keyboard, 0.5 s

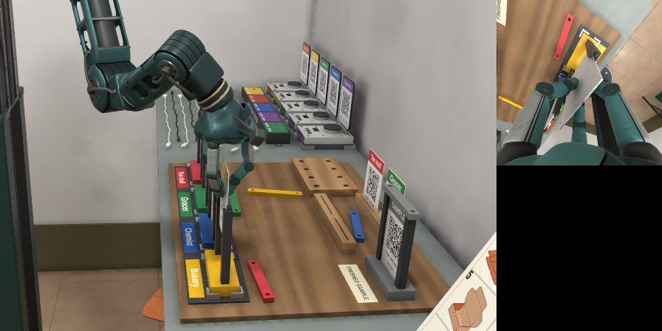R -23 436 1009, 2 100 2, -99 2 -15, 0, tips 0 -9 152, 6 4 152, -6 4 152. Base. Camera 633, 2 36 93, 100 -5 0

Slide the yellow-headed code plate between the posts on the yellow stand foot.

> f54 w1 z4 index 1 0 0
